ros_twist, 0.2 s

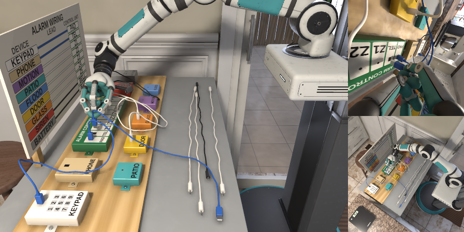R 752 174 946, 3 84 -54, 59 42 69, 15, tips 0 32 89, 5 -4 142, -4 -9 126, -5 3 142, 18 4 104. Base. Camera 459 944 1377, 4 -87 -49, -100 -4 -1

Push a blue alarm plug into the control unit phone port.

twist: {linear: {x: 0.006, y: 0.010, z: -0.014}, angular: {x: 0.04, y: 0.00, z: -0.04}}
gripper: {position: 0.021}
thumb: {thumb_x: 0.000, thumb_y: 0.000, thumb_z: 0.000}
index: {index_x: 0.000, index_y: 0.000, index_z: 0.000}
middle: {middle_x: 0.000, middle_y: 0.000, middle_z: 0.000}
ring: {ring_x: 0.000, ring_y: 0.000, ring_z: 0.000}
little: {little_x: 0.000, little_y: 0.000, little_z: 0.000}
cmd_vel: {linear: {x: 0.000, y: 0.000}, angular: {z: 0.00}}
